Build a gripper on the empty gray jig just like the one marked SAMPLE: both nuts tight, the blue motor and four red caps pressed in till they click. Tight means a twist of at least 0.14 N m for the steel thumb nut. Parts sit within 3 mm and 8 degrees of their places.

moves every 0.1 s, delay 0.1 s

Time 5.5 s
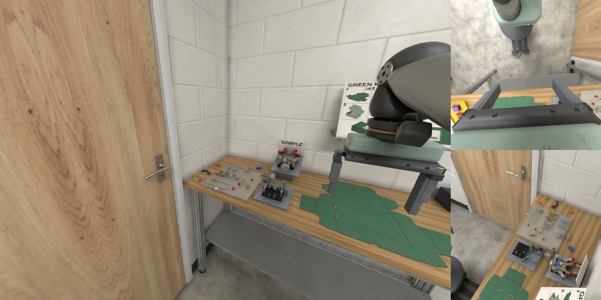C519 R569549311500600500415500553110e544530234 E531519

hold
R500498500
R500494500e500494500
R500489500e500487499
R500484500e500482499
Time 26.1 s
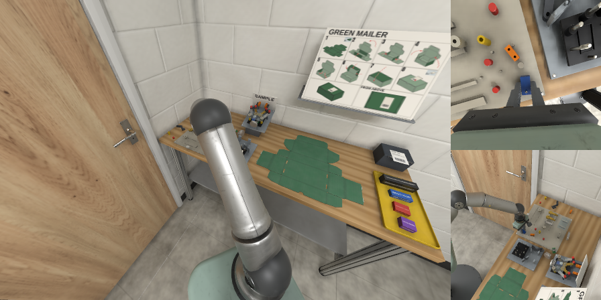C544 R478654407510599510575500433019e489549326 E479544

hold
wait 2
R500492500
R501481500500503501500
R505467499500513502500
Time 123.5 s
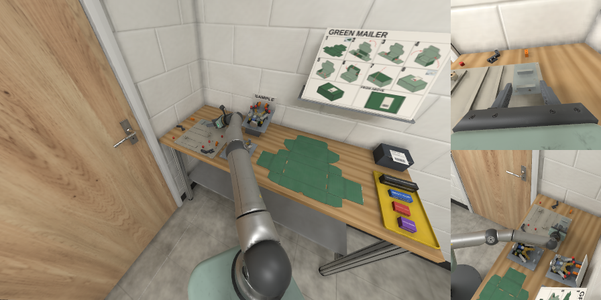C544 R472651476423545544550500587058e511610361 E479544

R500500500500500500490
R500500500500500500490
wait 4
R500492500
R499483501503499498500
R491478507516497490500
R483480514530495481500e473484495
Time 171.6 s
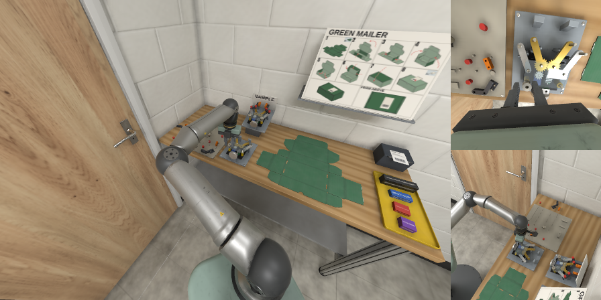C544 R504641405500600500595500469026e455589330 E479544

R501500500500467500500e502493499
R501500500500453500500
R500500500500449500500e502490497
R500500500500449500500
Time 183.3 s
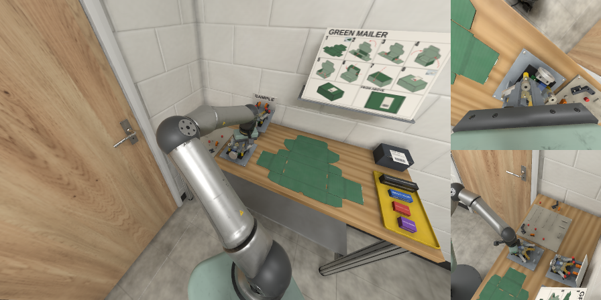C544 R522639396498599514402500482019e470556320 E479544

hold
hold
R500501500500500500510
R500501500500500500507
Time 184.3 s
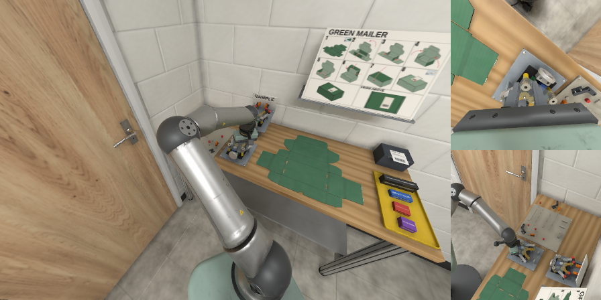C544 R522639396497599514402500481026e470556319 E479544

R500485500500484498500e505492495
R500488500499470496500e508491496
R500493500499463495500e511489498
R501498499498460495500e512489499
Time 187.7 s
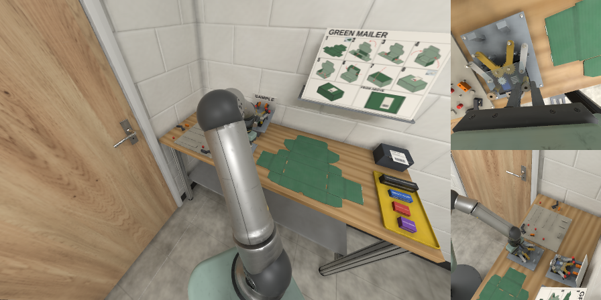C544 R522640395500600500573500431019e495541319 E479544

R500500500500543500500e486507501
R500500500500552500500
R500500500500553500500e481511502
R500500500500553500500
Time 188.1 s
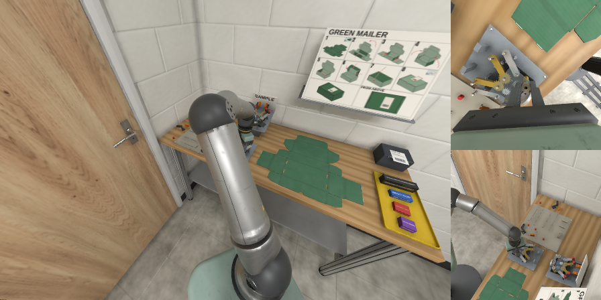C544 R522640395500600500509500400019e488544320 E479544

R500500500500553500500e480513503
R500500500500553500500
R500500500500553500500e481514503
R500500500500553500500
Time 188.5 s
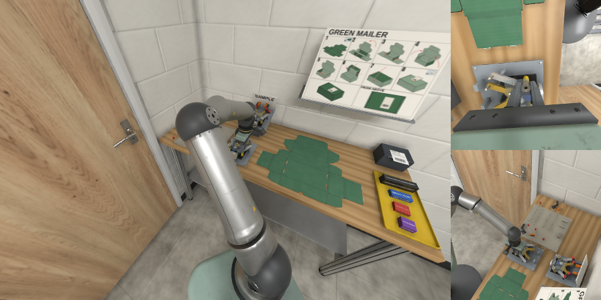C544 R522640395500600500434500425019e480550322 E479544

R500500500500553500500e482517504
R500500500500553500500
R500500500500553500500e483518505
R500500500500553500500
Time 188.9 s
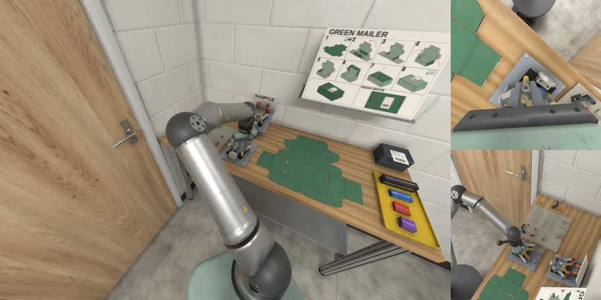C544 R522640395500600500400500496019e472558324 E479544

R500500500499553500500e486519505
R500500500500553500500
R500500500500553500500e487519505
R500500500500553500500
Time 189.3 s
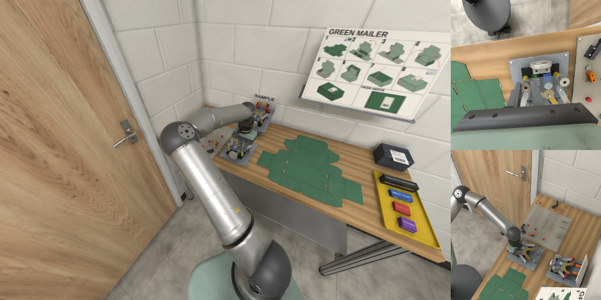C544 R522640395500600500428500569019e466566326 E479544

R500500500500553500500e490519505
R500500500500553500500
R500500500499553500500e491519505
R500500500500553500500
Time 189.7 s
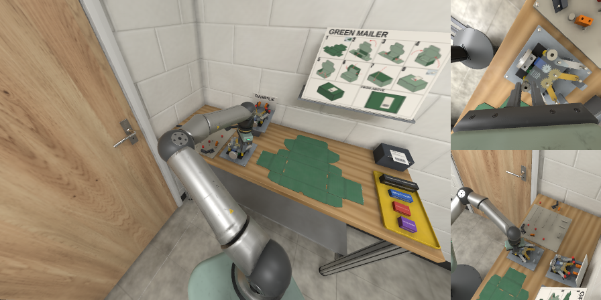C544 R522640395500600500500500600019e462574328 E479544

R500500500500553500500e493517504
R500500500500553500500
R500500500500553500500e495516504
R500500500500553500500
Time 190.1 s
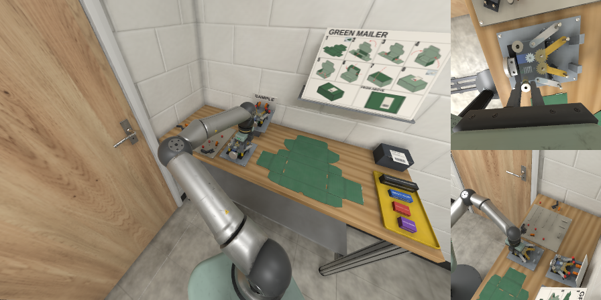C544 R522640395500600500573500569019e460581330 E479544

R500500500499553500500e496516504
R500500500500553500500
R500500500500553500500e497515504
R500500500500553500500
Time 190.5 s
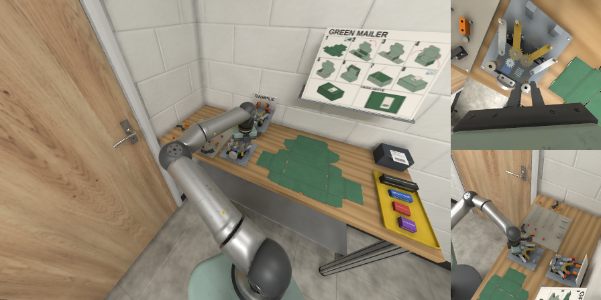C544 R522640395500600500600500495019e458587332 E479544

R500500500500549500500e498514504
R500500500500531500500
hold
hold
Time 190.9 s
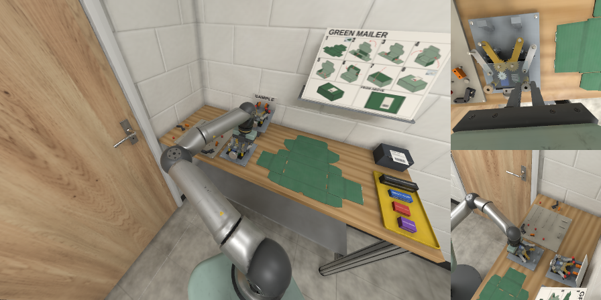C544 R522641395500600500587500450019e458591333 E479544

hold
R500500500500500500510
R500500500500500500508
hold
hold
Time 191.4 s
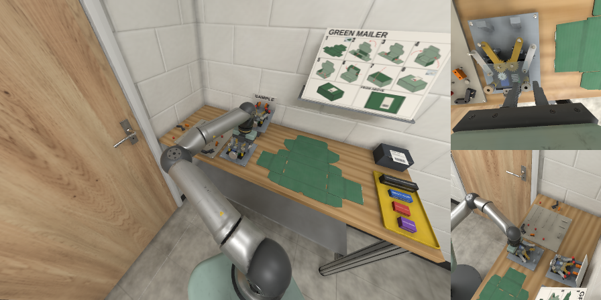C544 R522641395500600500587500450027e458591333 E479544

R500500500500488500500
R500500500500467500500e501492498
R500500499500452500500
R500500500500447500500e502488497
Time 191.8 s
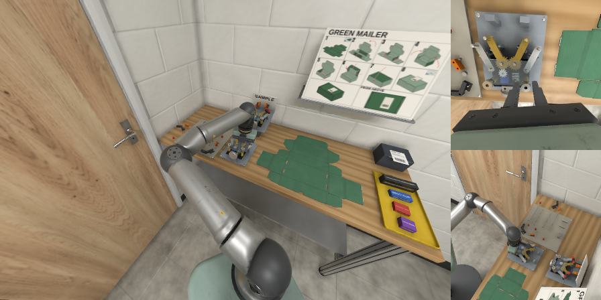C544 R522641395500600500598500481027e458588332 E479544

R500499500500447500500
R500500500500447500500e503487496
R500500500500447500500
R500500500500447500500e504485496
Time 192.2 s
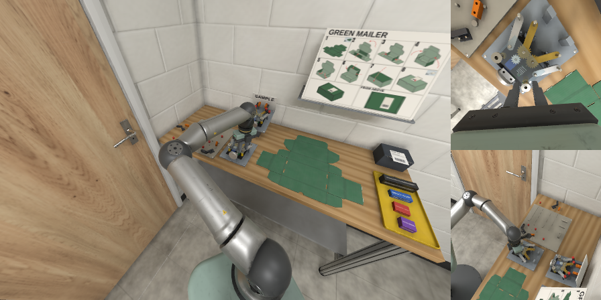C544 R522640395500600500582500558027e460581330 E479544

R500499500500447500500
R500500500500447500500e505485496
R500500500500447500500
R500500500500447500500e506484495
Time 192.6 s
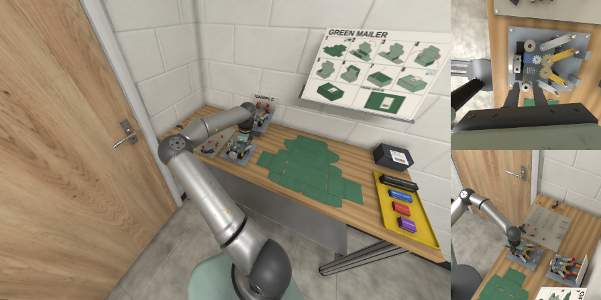C544 R522641395500600500515500599027e462574328 E479544

R500500500500447500500
R500500500500447500500e508483495
R500499500500447500500
R500500500500447500500e510482495
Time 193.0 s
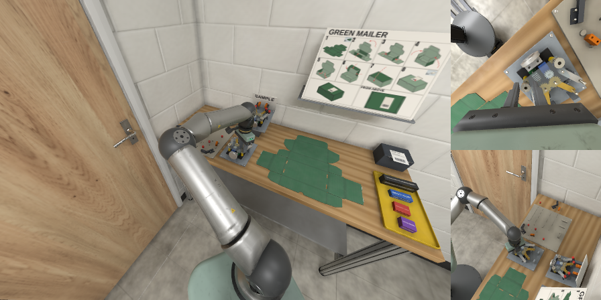C544 R522640395500600500438500579027e466566326 E479544

R500500500500447500500
R500500500500447500500e512483495
R500499500500447500500
R500500500500447500500e514483495
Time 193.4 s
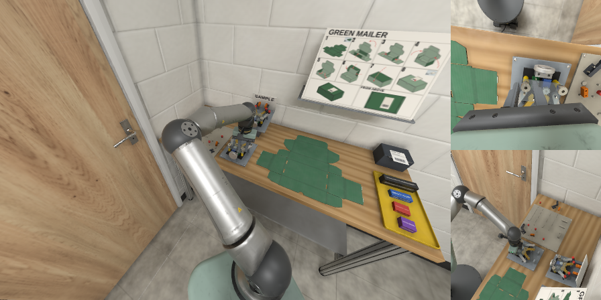C544 R522640395500600500400500510027e472558324 E479544

R501500500500447500500
R500500500500447500500e515484496
R500499500501447500500
R500500500500447500500e517485496
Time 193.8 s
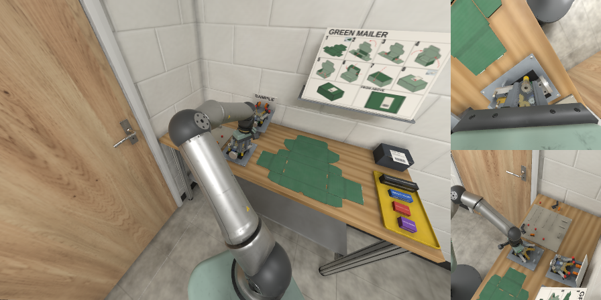C544 R522641395500600500424500434027e479551322 E479544

R500500500500447500500
R500500500500447500500e517487496
R500499500500447500500
R500500500500447500500e517489497
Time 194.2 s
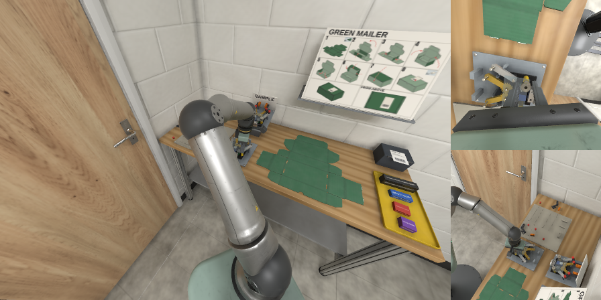C544 R522640395500600500495500400027e487545321 E479544

R500500500501447500500
R500500499500447500500
R500499500500459500473e513494499
R500500501500481500500
